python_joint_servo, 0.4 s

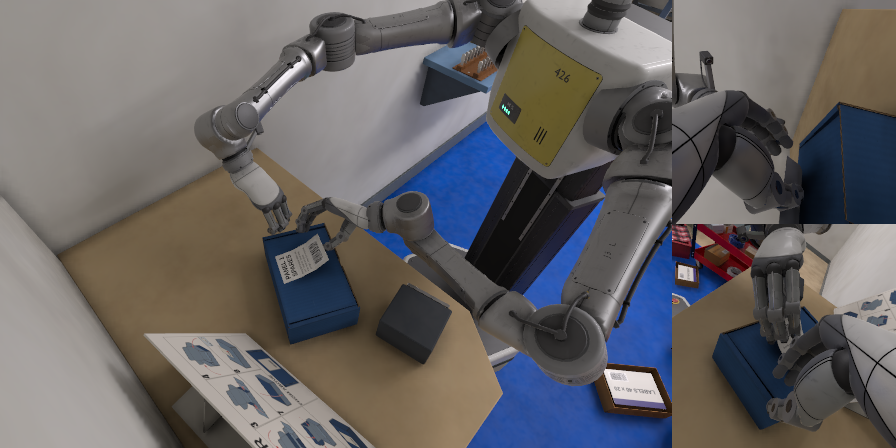R joints 80 30 -71 57 122 -80 -76, 700 -61 134, -6 -3 -100, -42 91 0, 24, tips 15 31 134, 25 71 135, 6 71 135, -11 71 132. L joints 52 44 -82 115 -16 -50 46, 628 15 123, 71 2 -70, -36 87 -33, 43, tips 14 -21 135, 25 -80 135, 6 -81 135, -11 -81 131. Torso joints 757. Base. Camera 799 522 814, -26 -59 -77, -93 36 4
right.servo_j([1.390, 0.520, -1.245, 0.994, 2.129, -1.388, -1.332])
right.gripper.move(0.024)
right.move_thumb(0.015, 0.031, 0.134)
right.move_index(0.025, 0.071, 0.135)
right.move_middle(0.006, 0.071, 0.135)
right.move_ring(-0.011, 0.071, 0.132)
left.servo_j([0.912, 0.768, -1.438, 2.007, -0.278, -0.869, 0.809])
left.gripper.move(0.043)
left.move_thumb(0.014, -0.021, 0.135)
left.move_index(0.025, -0.080, 0.135)
left.move_middle(0.006, -0.081, 0.135)
left.move_ring(-0.011, -0.081, 0.131)
torso.move(0.757)
base.move(0.000, 0.000, 0.000)

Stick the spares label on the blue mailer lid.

right.servo_j([1.391, 0.520, -1.244, 0.992, 2.129, -1.390, -1.332])
left.servo_j([0.912, 0.770, -1.437, 2.007, -0.278, -0.867, 0.810])
left.move_thumb(0.014, -0.021, 0.134)
